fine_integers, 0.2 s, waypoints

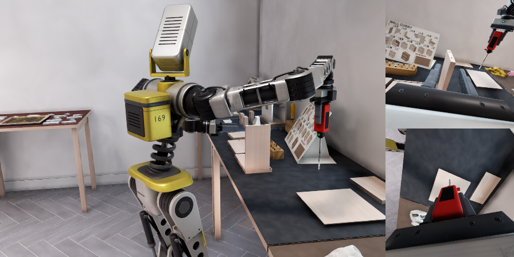R 469 -386 1120, -1 -1 -100, 100 7 -1, 42. L 399 14 1029, 76 -64 -5, -64 -77 3, 44. Base. Camera -685 -1105 1432, 58 77 -25, 80 -61 -3
46922,-38569,111968,21372,22987,-196,4180,39942,1360,102931,18676,-6471,17534,4376,0,0,0

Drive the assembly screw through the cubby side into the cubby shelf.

46918,-38571,112065,21367,22982,-200,3199,39912,794,97899,18855,-6032,18336,4376,-14,-3,4
